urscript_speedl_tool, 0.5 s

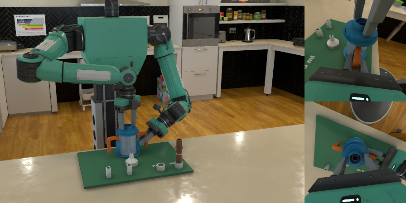R -104 490 1339, -1 100 -2, 67 2 74, 57. L -54 576 1362, -77 53 -35, -41 0 91, 18. Base. Camera 1515, 0 28 96, 100 0 0

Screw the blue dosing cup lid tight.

speedl(in_tool([0.002, 0.000, 0.002, -0.03, 0.02, 0.00]), a=5) # right
rq_move(169) # right
speedl(in_tool([0.000, 0.000, 0.000, 0.00, 0.00, 0.00]), a=5) # left
rq_move(255) # left
set_base([0.000, 0.000, 0.000])
